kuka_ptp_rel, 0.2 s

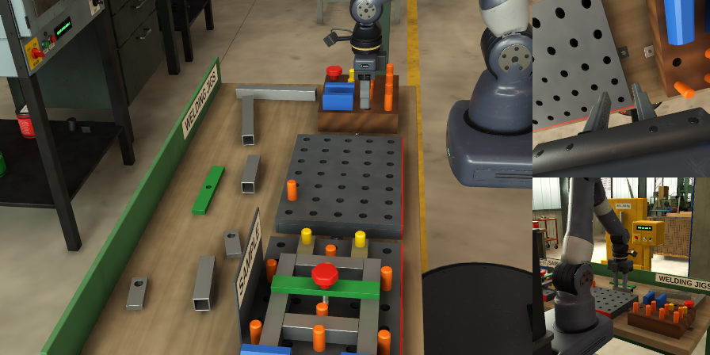R joints -1 18 116 0 46 1, 367 8 138, 0 0 -100, -1 -100 0, 35. Torso joints 526. Base. Camera 315 1428 842, 17 -82 -54, -98 -17 -6

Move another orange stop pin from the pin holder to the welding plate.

PTP_REL {A1 8.57, A2 -2.33, A3 3.39, A4 -0.06, A5 -1.08, A6 -8.52}
